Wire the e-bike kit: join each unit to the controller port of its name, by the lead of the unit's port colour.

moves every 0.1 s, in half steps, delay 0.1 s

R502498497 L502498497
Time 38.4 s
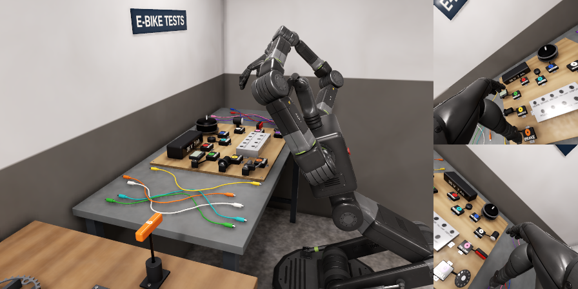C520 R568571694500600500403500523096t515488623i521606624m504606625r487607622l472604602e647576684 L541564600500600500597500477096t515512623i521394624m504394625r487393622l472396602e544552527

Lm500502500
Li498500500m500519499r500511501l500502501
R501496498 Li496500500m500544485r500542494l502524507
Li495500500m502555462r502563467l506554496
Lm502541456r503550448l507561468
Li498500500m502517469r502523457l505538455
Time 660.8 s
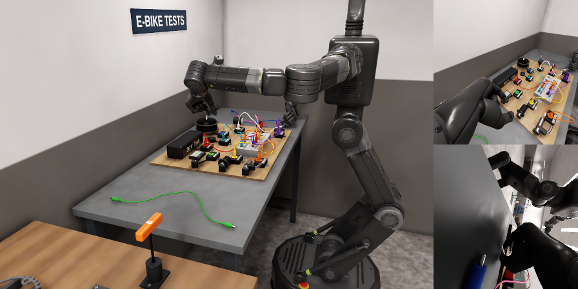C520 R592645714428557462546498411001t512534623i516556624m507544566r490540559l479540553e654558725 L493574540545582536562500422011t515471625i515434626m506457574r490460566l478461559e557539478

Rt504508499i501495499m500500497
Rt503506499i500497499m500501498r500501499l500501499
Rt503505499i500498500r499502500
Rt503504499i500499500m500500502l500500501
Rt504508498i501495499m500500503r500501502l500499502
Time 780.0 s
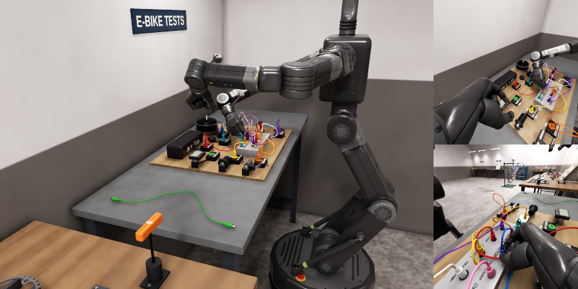C520 R533630634559579485483493402001t513535624i516559625m507543568r490542558l478541553e576568682 L492574553545582536562500422011t515471625i515434626m506457574r490460566l478461559e557538490

R502494501t502492500i499507500m500500503
Rt501493500m500500502
Rt501498500i500502500l500500501
Rm500500502r500500501
Ri500499500m500500502
hold
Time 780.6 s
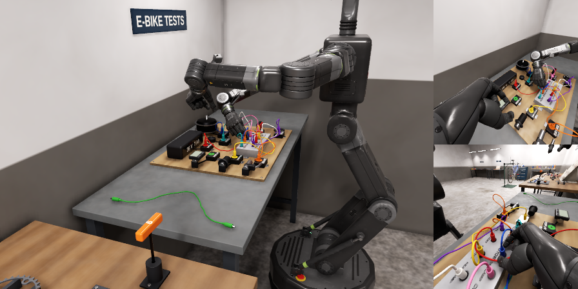C520 R533630634559579484483493402011t515528624i515565625m506543573r490540566l479539559e575567682 L493574553545582536562500422011t515471625i515434626m506457574r490460566l478461559e557538490

R496488502
R485472505
R474446507500500504500
R467422510501500510500
R469404511504502517500
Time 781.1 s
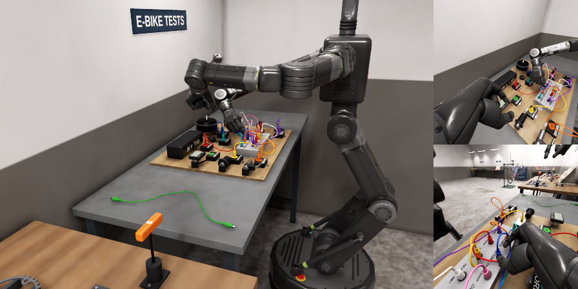C520 R528621635557581485484493402011t515529624i515565625m506543574r490540566l479539559e574563682 L492574553545582536562500422011t515471625i515434626m506457574r490460566l478461559e557538490

R475396510504502524500e502436560
R483406508504502527500e506438561
R490422505504502524500
R496452502502502516500
R499476502
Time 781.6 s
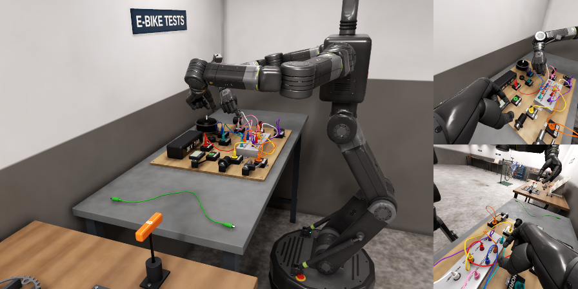C520 R523602636541590487483493402011t515529624i515565625m506543574r490540566l479539559e575550695 L493574553545582536562500422011t515471625i515434626m506457574r490460566l478461559e557538490

hold
hold
hold
B500501500
B498508500
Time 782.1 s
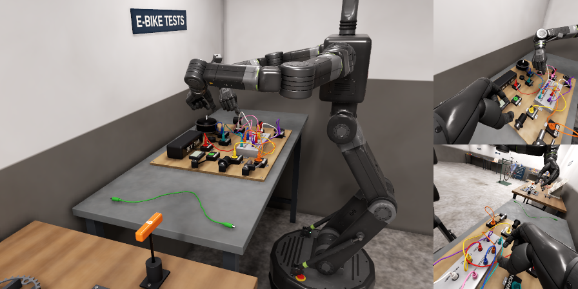C520 R523601636541590486483493402011t515528624i515565625m506543574r490540566l479539559e575550695 L493574553545582536562500422011t515471625i515434626m506457574r490460566l478461559e557538490

B495520499
B492533499
B491543499
R500496488 B489549499
B489549499
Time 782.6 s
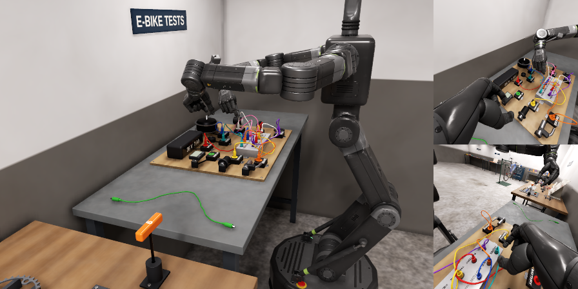C520 R520601619541590486483493402011t515528624i515565625m506543574r490540566l479539559e573550678 L490574536545582536562500422011t515471625i515434626m506457574r490460566l478461559e555538473

B490545499
B492535499
B495523499
B498510500
hold
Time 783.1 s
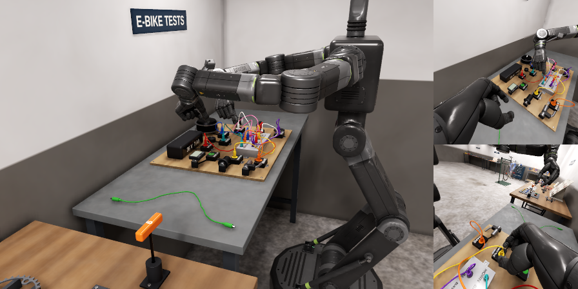C520 R518601603541590486483493402011t515528624i515565625m506543574r490540566l479539559e571550663 L487574519545582536562500421011t515471625i515434626m506457574r490460566l478461559e551538457

hold
hold
hold
hold
hold
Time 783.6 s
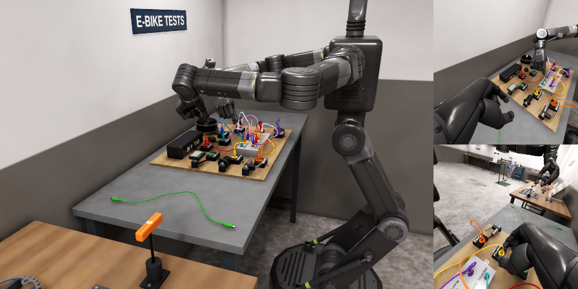C520 R518601604541590486483493402011t515528624i515565625m506543574r490540566l479539559e571550662 L487574520545582536562500421011t515471625i515434626m506457574r490460566l478461559e552538457

hold
hold
R513492525500508500500 L498508496497490505500
R524486548499516497500 L490524486491480511500
R536478578500526496500 L484540478486470515500
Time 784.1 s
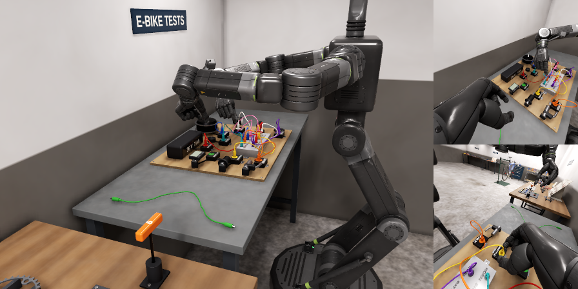C520 R519600607540590484478493403011t515529624i515565625m506543574r490540566l479539559e573550668 L486576519541584536567500425011t515471625i515434626m506457574r490460566l478461559e554538456

R544472595500532496500e569484599 L480548475482464517500
R549468612500538496500e590480608 L476556470476456518500
R553466625499542494500e604478605 L477562466473450520500
R555466628498542492500e611478593 L483562468469448518500
R554464627498542492500e611474579 L488558466469450515500
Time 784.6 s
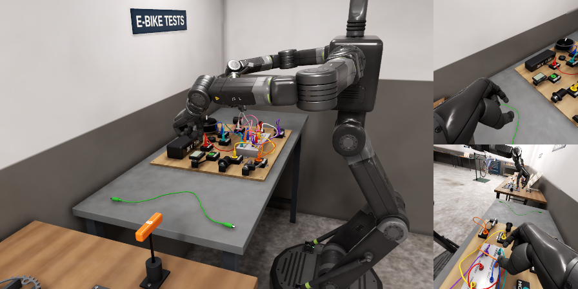C520 R531593633537588472449495414011t515529624i515565625m506543574r490540566l479539559e596545693 L479591511516594529589499454011t515471625i515434626m506457574r490460566l478461559e562537451

R555466628498542492500e616476567 L496554466468450513500
R555466628497544493500e616482556 L504550464467450510500
R557466629497544493500e616478546 L516544465466448509500
R557466629497544493500 L526536464465448506500
R557466629497542493500 L539530461465448503500
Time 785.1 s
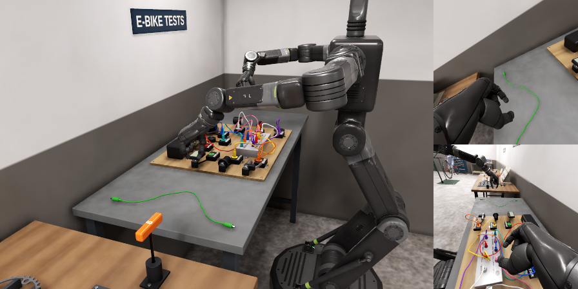C520 R543585664529586458421497439011t515528624i515565625m506543574r490540566l479539559e624540706 L480603502502600505600499495011t515471625i515434626m506457574r490460566l478461559e564538449

R556464627496542495500 L550522459465448499500
R556466627496542495500 L556522458466448494500
R556468624496542495500 L559526457467448493500
R551468613496540495500e567482503 L555534455466448490500
R545472600496534495500 L549540453466448486500
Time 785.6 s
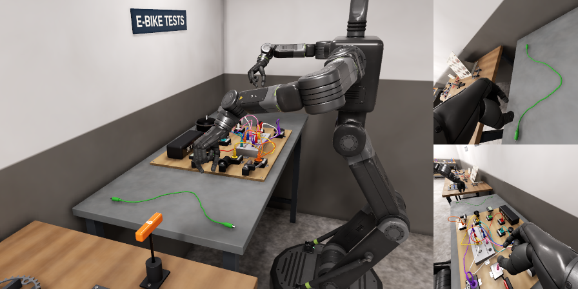C520 R556577693515583446405499470011t515528624i515565625m506543574r490540566l479539559e645537708 L493610491508598479593500537011t515471625i515434626m506457574r490460566l478461559e562540451

R536478578498526496500 L540550452469446482500
R525486557498520499500 L531556451471446479500
R512492529 L527564451472448477500
L521566452474450474500e449534546
R500498500 L518564454477454476500
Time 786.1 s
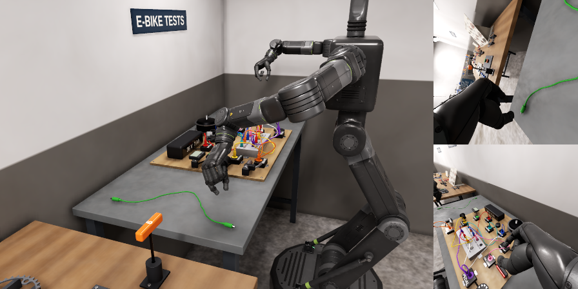C520 R561574706508582443401499485011t515529624i515565625m506543574r490540566l479539559e651536708 L502623479536587466569500573011t515471625i515434626m506457574r490460566l478461559e551547460

L510558459482458479500
L508544469488468482500
L507532478491478487500
L503516488
L502504494498496499500
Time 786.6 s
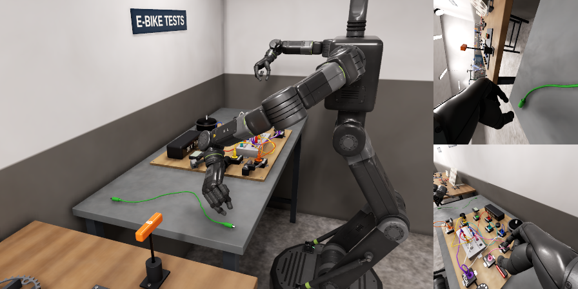C520 R561574706508582443401499484011t515529624i515565625m506543574r490540566l479539559e651536708 L505633472555578469549500587011t515471625i515434626m506457574r490460566l478461559e544554467

L501498498
hold
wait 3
R499498497 L499500497
R498498496
hold
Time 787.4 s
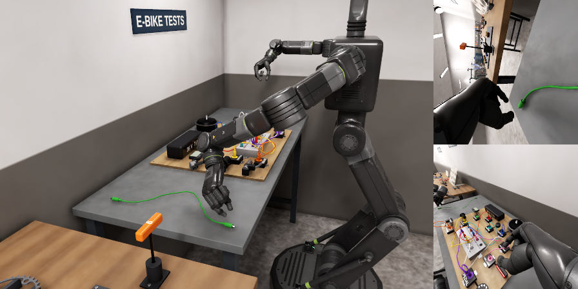C520 R561574705508582443401499484011t515529624i515565625m506543574r490540566l479539559e651536708 L505633472555578469549500587011t515471625i515434626m506457574r490460566l478461559e544554467

hold
hold
L498518499491502487500
L496538500483502475500
L492554502478502464500
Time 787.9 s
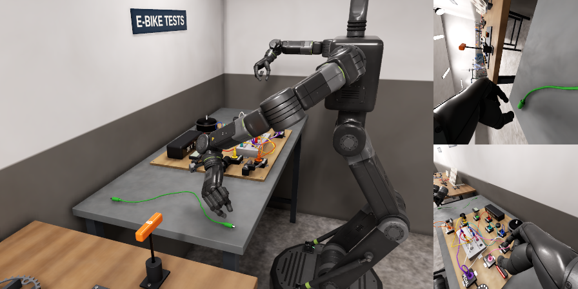C520 R561574705508582443401499484011t515529624i515565625m506543574r490540566l479539559e651536708 L505636471561572465549501587011t515471625i515434626m506457574r490460566l478461559e541557472

L490550501478502467500
L496540500485502479500
R503498499 L498524499
L502510497498500499500
hold
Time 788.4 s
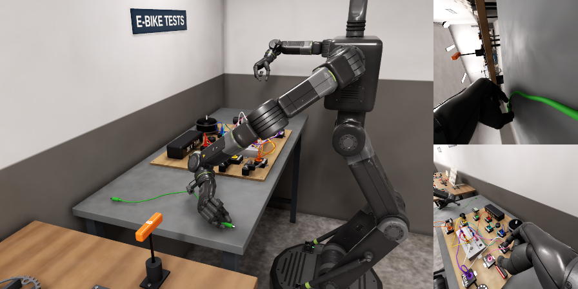C520 R561574706508582443401499484011t515529624i515565625m506543574r490540566l479539559e651536708 L504644471571557458550502587011t515471625i515434626m506457574r490460566l478461559e536566485

hold
L500500500
hold
Lt500495500i500504500
hold
Lt501494500i500504500
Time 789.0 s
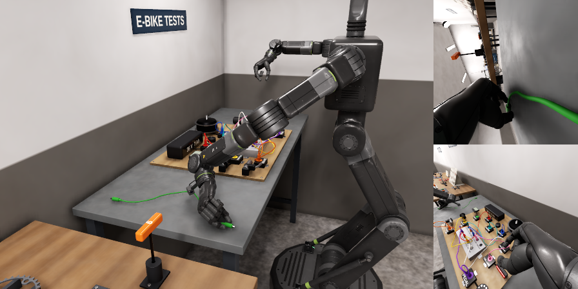C520 R561574705508582443401499484011t515529624i515565625m506543574r490540566l479539559e651536708 L504644471571557458550502587006t514468625i515437626m506457574r490460566l478461559e536567485

Lt501494500i501504500
Lt501495500i501505500
Lt501494500i501505500
Lt501494498i501507498
Lt502482493i503518493m500500498r500500498l500499498
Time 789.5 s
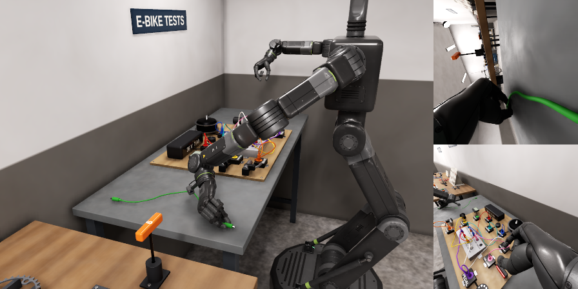C520 R561574705508582443401499484011t515529624i515565625m506543574r490540566l479539559e651536708 L503644471571557458550502587001t515464625i516440626m506457574r490460566l478461559e536567485

Lt504472487i505528486m500500497r500500497l501500497
Lm500500497l501499497
Lt504471486i505530485m500500497r500500497l501499497
Lt503478490i504523490m500500497r500500497
Lt503483493i503518493m500500497r500500497l500500498
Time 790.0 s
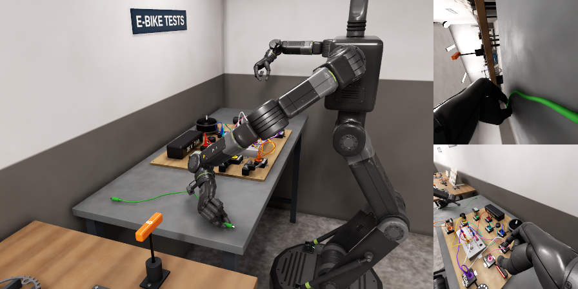C520 R561574705508582443401499484011t515529624i515565625m506543574r490540566l479539559e651536708 L504644471571557458550502587000t514462624i516441625m507456570r490460562l479460555e536567485

Lt503479492i503521491m500500497r500500497l500500498
L501498498t502486495i502514495m500500497l500500498
Lm500500497r500499497l500499498
Lm500500497l500499498
hold
Lm500499498r499499499l500499499
hold
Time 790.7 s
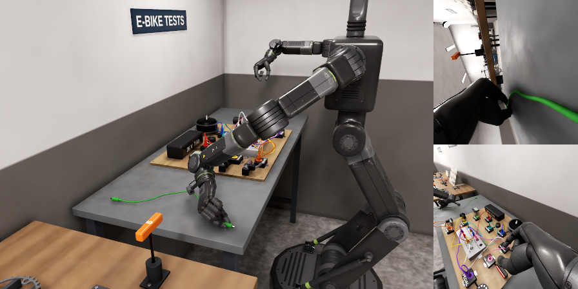C520 R561574705508582443401499484011t515529624i515565625m506543574r490540566l479539559e651536708 L504644471571557458550502587000t514463624i516441625m507455563r490459557l478458551e536566485

hold
L502476501t502487496i502512496r500498499
L501452506t502489496i502511496
L500422519502500504500t502489497i502510497
L499406535504500505500t502490497e498446470
L495390552506500509500t501490497i501509497e488424478
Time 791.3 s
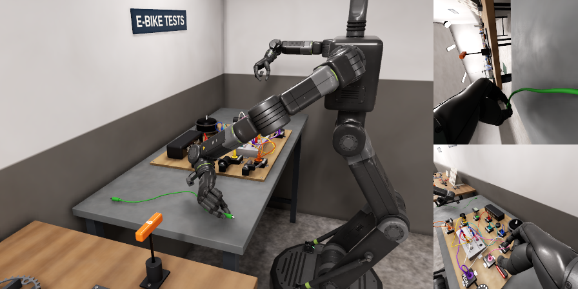C520 R561574705508582443401499484011t515529624i515565625m506543574r490540566l479539559e651536708 L503629476569560459550502586000t515463624i516441626m507455563r490457556l478458551e537559479

L496388562505502510500t501488496i501512496e477402495
L495392578509502515500t502486495i502514495e473394509
L494402598513502520500t502484494i503515494e475400520
L492422619518502528500t502483493i503517493e474416533
Re502498501 L492444630522502533500t502481493i503519493e475430543
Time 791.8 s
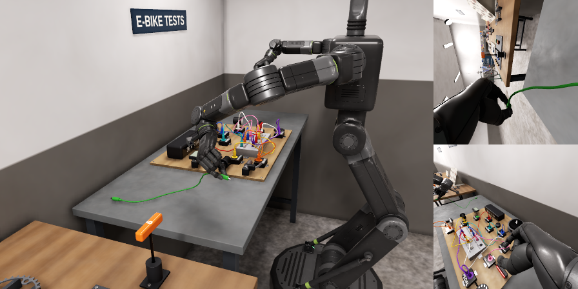C520 R561574705508582443401499484011t515529624i515565625m506543574r490540566l479539559e651535708 L501608495558573463552502585000t515463624i516441625m507455563r490457556l478458551e531537481

L493462636526502538500t502482493i503518493e476448549
Re500506500 L493474636527502539500e479470544
L495484637526504541500e480490546
R502492497500500500500 L494486639528504542500e479492551
L494496639528504542500t502484494i501516493e478498560
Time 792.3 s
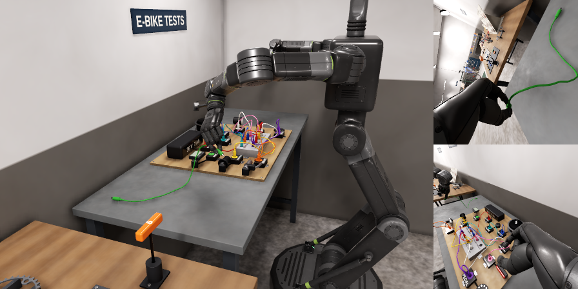C520 R561574706508582443401499484011t515529624i515565625m506543574r490540566l479539559e651536708 L499603530529593479554502584000t515463624i517441626m507455563r490457556l478458551e526529493

L492492638530504543500t502486495i501515494e479500565
L493490636531504541500t502490497i501510497e481504571
L496492635531504541500t501492498i501508498e483506575
L495496637531504541500t501491497i501509497
L494502634529504540500
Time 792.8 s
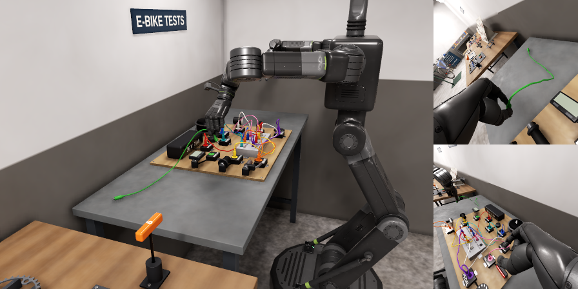C520 R561574706509582443401500484011t515529624i515565625m506543574r490540566l479539559e651536708 L495602564495600502556501583001t515463624i516440626m507455563r490457556l478458551e521530510

L494522627531504541500t501492497i501509497
L495554611531504541500t501490497i502510497
L497584582527504536500t501488496i502512496
L498598551522504528500t501486495i502514495
L500586522514502519500t502484495i503516494e512586515
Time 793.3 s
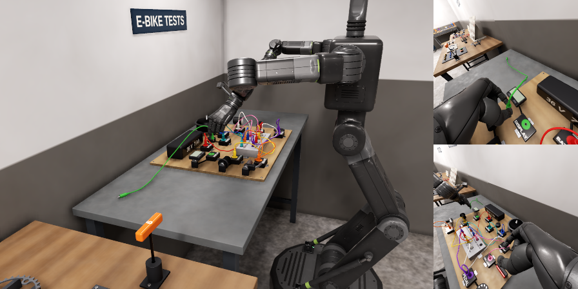C520 R561574706509582443401500484011t515529624i515565625m506543574r490540566l479539559e651536708 L493616591466591525559500581000t515463624i516441625m507455563r490457556l478458551e521544527

L502562508510502514500t502483494i503517493e513576501
L502534501i503517494e509550497
L499514497502500504500t501489496i501511496
R501498498 Lt501492498i501508498
hold
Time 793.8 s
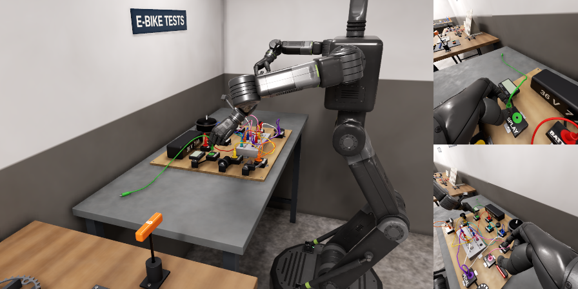C520 R561574706509582443401500484011t515528624i515565625m506543574r490540566l479539559e651536708 L493624592461587529559500581000t515463624i516441625m507455563r490457556l478458551e523554527

hold
hold
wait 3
L502496497
hold
hold
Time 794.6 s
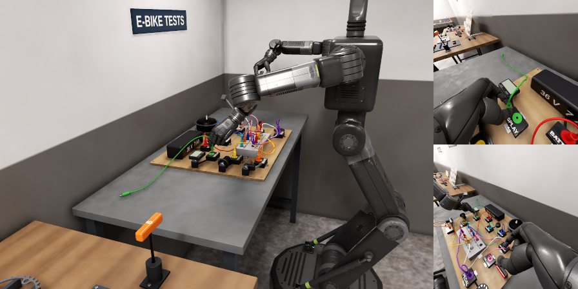C520 R561574706509582443401500484011t515529624i515565625m506543574r490540566l479539559e651536708 L493624592461587529559500581000t515463624i516440626m507455563r490457556l478458551e522554527

hold
L500504504506508509500t501490497i502511496e504518493
L500512514511516516500t501487496i502514495e509534487
L501518520515520521500t501486495i502515495e513548480
L501516520515520521500t501485495e515546481
L502514511512514515500t502484494i503516494e514540485
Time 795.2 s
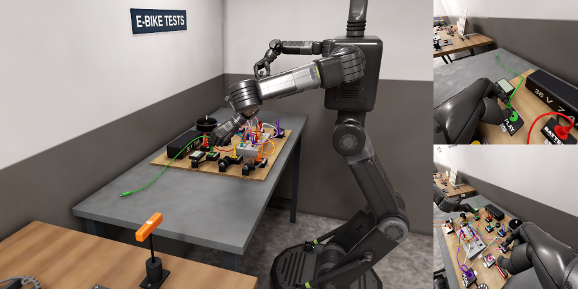C520 R561574706509582443401500484011t515529624i515565625m506543574r490540566l479539559e651536708 L492626596455581538566501575000t514463624i516441626m507455563r490457556l478458551e525561524

L502514504t502486495i503515494e511530490
L501512498e509524497
L501512498i502515495e508522498
L501506498e508520498
L502508497e508520498
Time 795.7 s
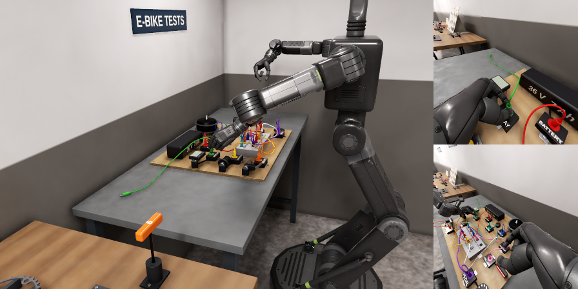C520 R561574706509582443401500484011t515529624i515565625m506543574r490540566l479539559e651536708 L493630597454577544570501572000t515463624i516441626m507455563r490457556l478458551e527567522

L500504496
Lt502483494i503518493
Lt502480492i504521491
Lt502477490i504524489
Lt503474489i505526488
